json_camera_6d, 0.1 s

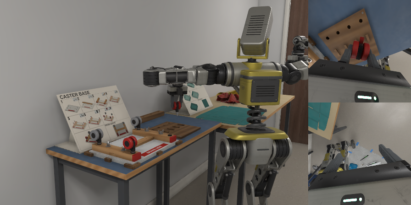R 881 -169 1847, 0 98 19, 99 -2 11, 110. L 133 17 1788, -4 95 30, 95 -6 30, 41. Base. Camera 506, 0 -98 -19
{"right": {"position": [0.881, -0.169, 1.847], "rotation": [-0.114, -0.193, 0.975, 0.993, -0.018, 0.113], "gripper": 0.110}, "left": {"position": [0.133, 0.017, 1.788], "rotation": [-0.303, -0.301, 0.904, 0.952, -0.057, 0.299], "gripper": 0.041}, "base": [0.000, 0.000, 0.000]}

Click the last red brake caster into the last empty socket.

{"right": {"position": [0.880, -0.170, 1.848], "rotation": [-0.114, -0.193, 0.975, 0.993, -0.018, 0.113], "gripper": 0.110}, "left": {"position": [0.133, 0.017, 1.788], "rotation": [-0.303, -0.301, 0.904, 0.952, -0.058, 0.300], "gripper": 0.032}, "base": [0.000, 0.000, 0.044]}
